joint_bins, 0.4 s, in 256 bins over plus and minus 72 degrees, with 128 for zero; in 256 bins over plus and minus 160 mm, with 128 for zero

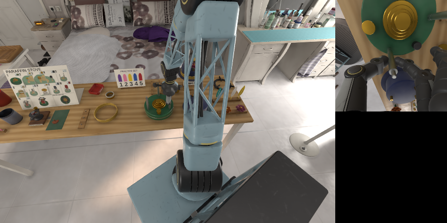R joints 35 24 11 127 -13 25 30, 534 -225 150, 7 -5 -100, 72 -68 8, 9, tips 0 -16 175, 30 94 176, 0 16 177, -30 94 176. Torso joints 567. Base. Camera 2 161 871, 50 -35 -79, -57 -82 0

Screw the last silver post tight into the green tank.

105 129 105 125 141 132 189 0 128 128 128 128 128 128 128 128 128 128 128 128 128 128 128 128
